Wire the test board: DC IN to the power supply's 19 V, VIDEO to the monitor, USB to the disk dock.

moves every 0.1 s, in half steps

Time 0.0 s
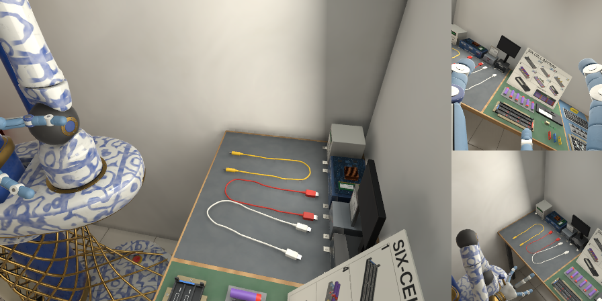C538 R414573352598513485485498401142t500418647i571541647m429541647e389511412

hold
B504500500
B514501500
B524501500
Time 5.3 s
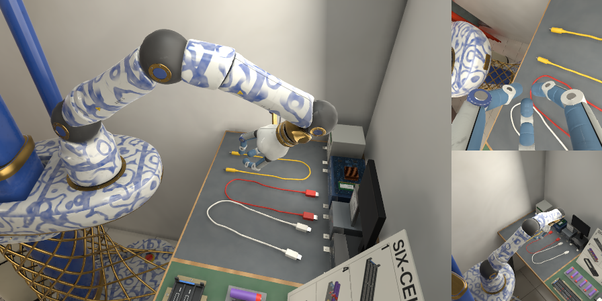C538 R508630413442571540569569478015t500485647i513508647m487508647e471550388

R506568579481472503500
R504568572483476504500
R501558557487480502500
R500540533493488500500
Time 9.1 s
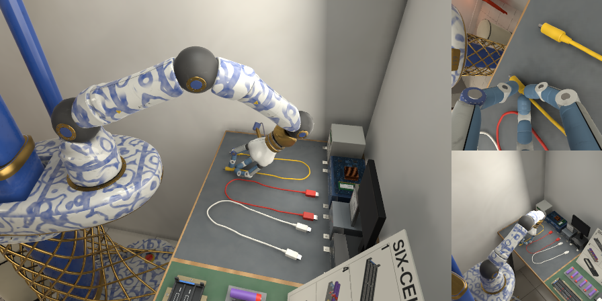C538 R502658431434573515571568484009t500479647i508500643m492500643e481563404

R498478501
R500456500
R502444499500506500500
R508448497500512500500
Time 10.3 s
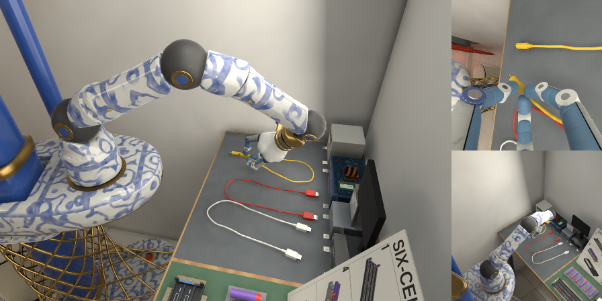C538 R513647429449573546554568451009t500479647i508500643m492500643e476556395

R527500494500538500500
R527500494500540500500
R527500494502538499500
R527498494502538499500
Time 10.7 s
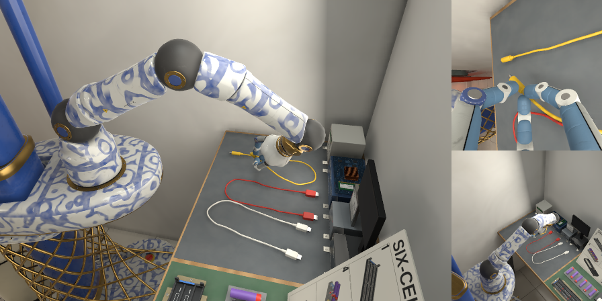C538 R519647429464573558538568437009t500479647i508500643m492500643e474555391

R527498494500538500500
R524500494500538500500
R524500494499538498500e484484479
R526500495499538498500e482482480
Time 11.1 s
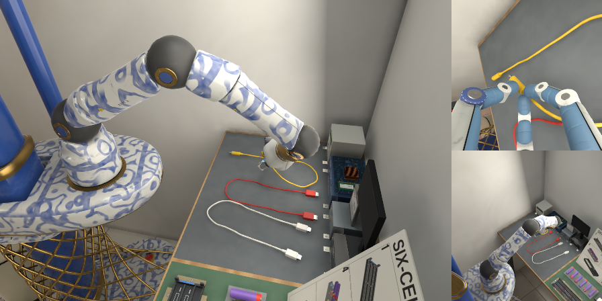C538 R525647428482573566518568429009t500479647i508500643m492500643e471552387

R526498495502538499500e485482488
R527500494502538499500e486482493
R526500495500538500500e484482494
R527500497500538500500
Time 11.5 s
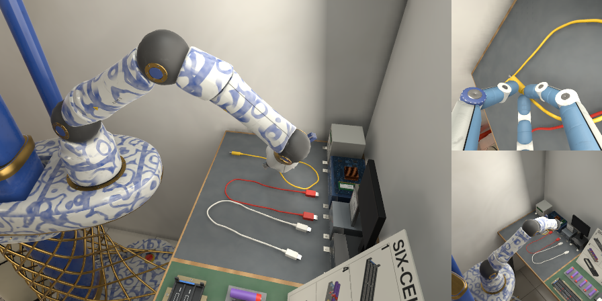C538 R532647427501573568498568427009t500479647i508500643m492500643e468548385

R527498497499540498500
R526498495499540498500
R526498495502538499500
R526500495502538499500
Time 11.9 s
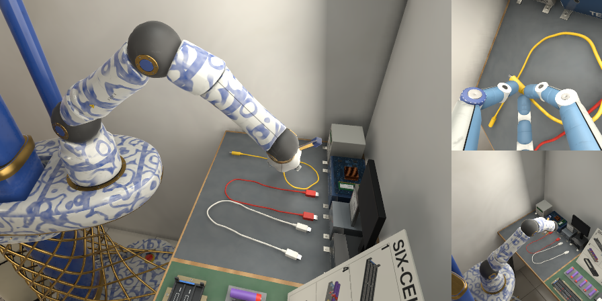C538 R538647426521573565477568431009t500479647i508500643m492500643e465545385

R527500497500538500500
R527500497499538498500
R527500497499538498500
R527500497500538500500
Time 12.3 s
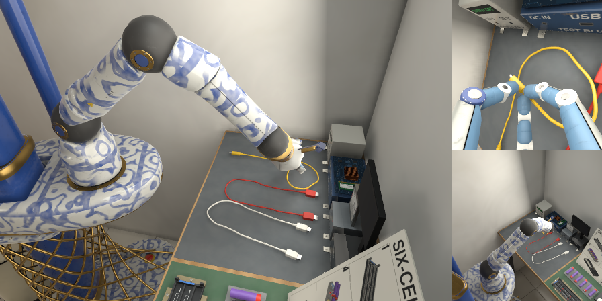C538 R544647425539573556458568440009t500479647i508500643m492500643e464542385

R528498499500538500500
R527498497500538500500
R523498499499538498500
R519504500499538498500
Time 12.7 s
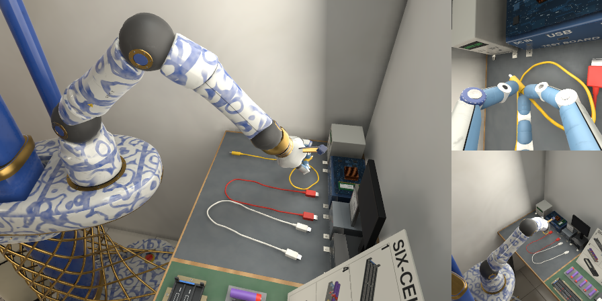C538 R550647424553573543443568454009t500479647i508500643m492500643e463542384

R510508501500534500500
R502502499501528502500e491574387
R506490494502530499500
R503496505499532498500
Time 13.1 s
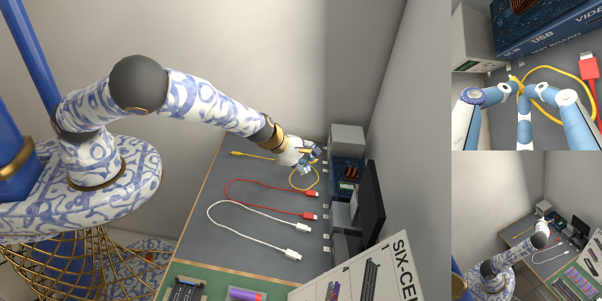C538 R552647424561574529433568469009t500479647i508500643m492500643e461554365

R501498502499536498500
R499498503499538498500
R499500506500538500500
R501500504500538500500
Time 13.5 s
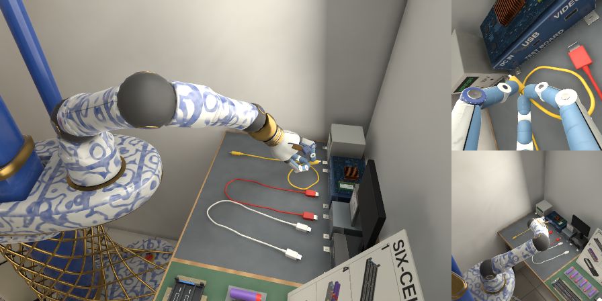C538 R552647424567573511428568488009t500479647i508500643m492500643e464559364

R499500503500538500500
R499500503499538498500
R502502503499538498500
R504508502500532500500e527520530
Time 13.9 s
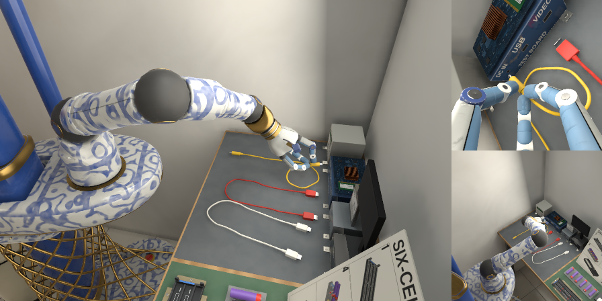C538 R552647423568573492428569509009t500479647i508500643m492500643e469561371

R508514502498524501500
R509518499498514501500
R507516500500506500500
R503508498
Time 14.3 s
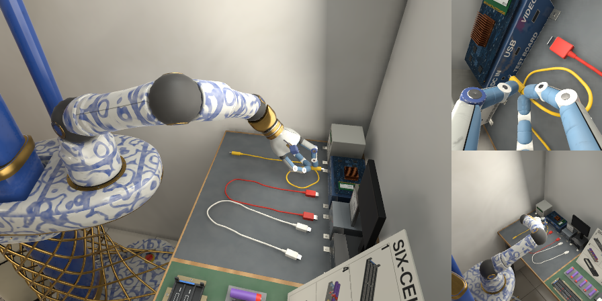C538 R554651423566573484429568518009t500479647i508500643m492500643e473565375

hold
hold
R506500506501500504500
R511500514501498509500
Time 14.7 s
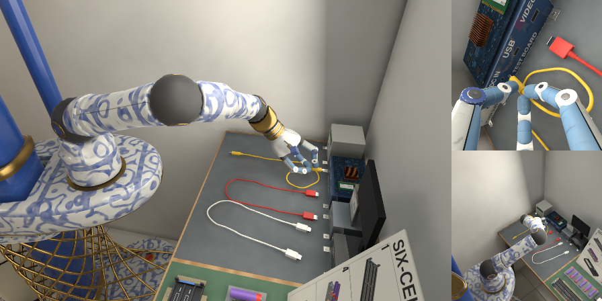C538 R555651424565574484428567518009t500479647i508500643m492500643e474565375

R515500519503498512500
R514498517503496512500
R514500510
R513504506
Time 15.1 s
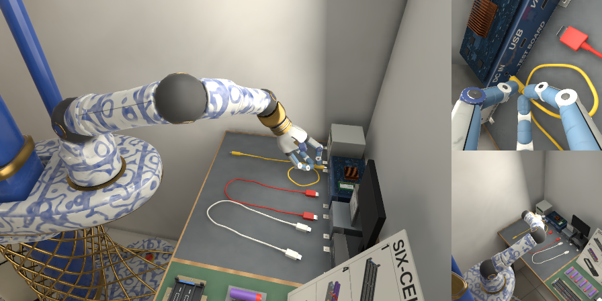C538 R558651427560579486423561517009t500479647i508500643m492500643e475566378

R511506502
R510504501
R509502499
R508498497
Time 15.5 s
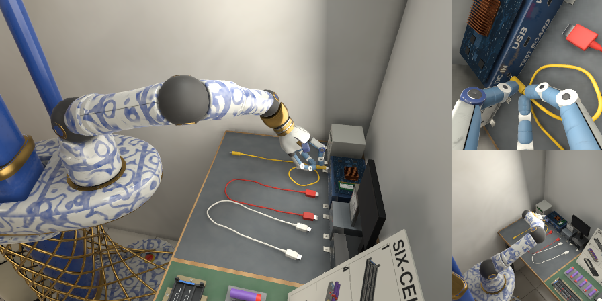C538 R560652427560579486423561517009t500479647i507502643m492502643e476568379

R509498496
R508498495
R508498495
hold
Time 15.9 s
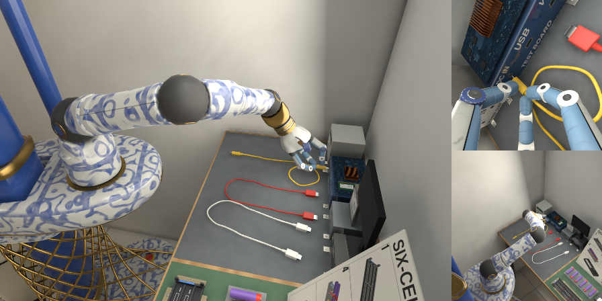C538 R560652427560579487423561517010t500479647i507504643m492504644e476567379

hold
hold
R501502497
R494502499
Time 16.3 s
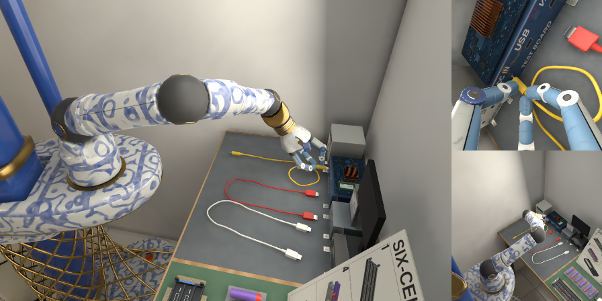C538 R560652427560579486423561517009t500479647i507503643m492503644e476567379

R491502501
R488502503
R485500503
R485500503
